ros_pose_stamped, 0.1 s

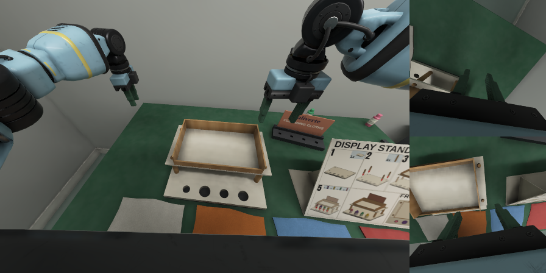R 456 -191 1129, 0 0 -100, 0 -100 0, 76. L 658 313 1047, 0 -1 -100, 99 11 0, 36. Base. Camera 161 3 1373, 67 1 -74, 2 -100 0
right_pose: {position: {x: 0.4562, y: -0.1913, z: 1.1292}, orientation: {x: 1.000, y: 0.002, z: 0.001, w: 0.002}}
right_gripper: {position: 0.0756}
left_pose: {position: {x: 0.6579, y: 0.3129, z: 1.0469}, orientation: {x: 0.667, y: 0.745, z: -0.001, w: 0.004}}
left_gripper: {position: 0.0361}
base: {forward: 0.0000, left: 0.0000, turn_left: 0.000}

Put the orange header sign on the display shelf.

right_pose: {position: {x: 0.4558, y: -0.1921, z: 1.1289}, orientation: {x: 1.000, y: 0.002, z: 0.001, w: 0.002}}
left_pose: {position: {x: 0.6577, y: 0.3120, z: 1.0473}, orientation: {x: 0.667, y: 0.745, z: -0.001, w: 0.003}}
base: {forward: -0.0018, left: -0.0303, turn_left: -0.029}
